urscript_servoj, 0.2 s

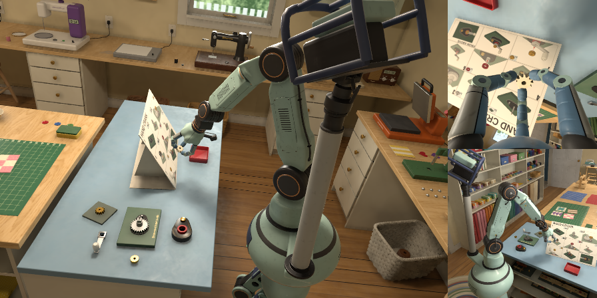R joints 22 11 129 29 5 -136, 448 -179 181, 48 -18 -86, 9 98 -15, 26, tips 0 -19 146, 19 11 146, -20 11 144. Torso joints 309. Base. Camera 76 924 958, 15 -82 -55, -96 -25 12
servoj([0.3855, 0.1880, 2.2563, 0.4994, 0.0894, -2.3796])
rq_move(208)
set_thumb([0.000, -0.019, 0.146])
set_index([0.019, 0.011, 0.146])
set_middle([-0.020, 0.011, 0.144])
set_torso([0.309])
set_base([0.000, 0.000, 0.0000])

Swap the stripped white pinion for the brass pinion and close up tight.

servoj([0.5182, 0.2746, 2.1455, 0.4548, 0.2215, -2.3936])
rq_move(235)
set_thumb([0.000, -0.015, 0.144])
set_index([0.012, 0.007, 0.143])
set_middle([-0.014, 0.008, 0.142])
set_base([0.000, 0.000, -0.0001])
